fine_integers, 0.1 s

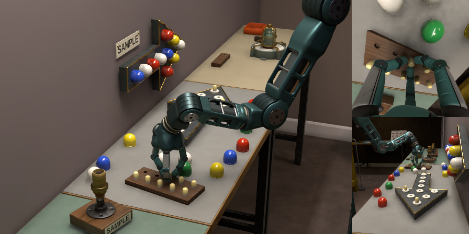R 462 264 35, 0 0 -100, -95 31 0, 18, tips 0 -17 152, 16 9 152, -15 9 152. Base. Camera -32 1691 887, 29 -87 -41, -95 -31 0
46216,26360,3515,-18369,25444,-28,1828,0,-1654,15210,1565,903,15200,-1533,885,15207,0,0,0

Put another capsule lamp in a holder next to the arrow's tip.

46215,26358,3565,-18365,25446,-24,1173,0,-1253,15210,1263,702,15200,-1182,684,15207,0,0,0
